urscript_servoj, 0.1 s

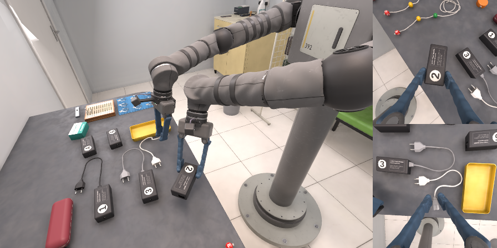R joints 78 -2 -78 42 -141 95 -6, 706 19 86, 18 6 -98, 35 -94 1, 16. L joints 92 24 -112 85 -141 98 -89, 635 202 75, 26 38 -89, 82 -58 0, 49. Camera 690 587 562, -12 -78 -61, -98 20 -7
servoj([1.3583, -0.0323, -1.3591, 0.7343, -2.4552, 1.6635, -0.1105]) # right
rq_move(221) # right
servoj([1.6045, 0.4129, -1.9599, 1.4783, -2.4572, 1.7176, -1.5534]) # left
rq_move(155) # left

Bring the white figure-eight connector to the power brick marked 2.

servoj([1.4092, -0.0286, -1.3634, 0.7208, -2.4938, 1.7096, 0.0453]) # right
rq_move(255) # right
servoj([1.6313, 0.4259, -1.9305, 1.5645, -2.4298, 1.6199, -1.6883]) # left
rq_move(175) # left
